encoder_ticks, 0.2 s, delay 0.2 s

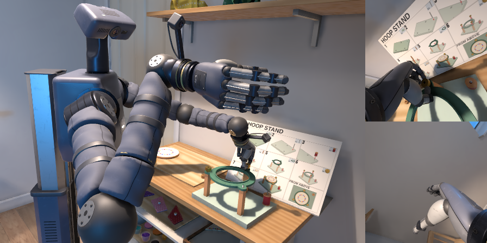R joints 33 66 14 142 15 -108 136, 428 -470 555, 99 -13 0, -13 -99 -7, 96, tips 15 -12 123, 21 106 124, 4 106 125, -13 107 122, -28 104 102. L joints 69 10 -75 77 32 -109 107, 612 69 133, 0 0 -100, -63 -78 0, 12, tips 17 -28 106, 17 -65 108, 6 -44 74, -10 -40 66, -22 -39 59. Torso joints 717. Base. Camera 227 -932 600, 11 96 -26, 99 -10 4
2425,2801,2212,3659,2215,820,3592,96,15,-12,123,21,106,124,4,106,125,-13,107,122,-28,104,102,2837,2166,1192,2927,2414,808,3261,12,17,-28,106,17,-65,108,6,-44,74,-10,-40,66,-22,-39,59,717,0,0,2048

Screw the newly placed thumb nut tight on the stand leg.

2427,2802,2209,3660,2215,819,3594,96,15,-12,123,21,106,124,4,106,125,-13,107,122,-28,104,102,2845,2205,1167,2980,2426,867,3198,0,18,-32,104,19,-58,105,6,-44,71,-10,-40,63,-21,-39,57,717,0,0,2048
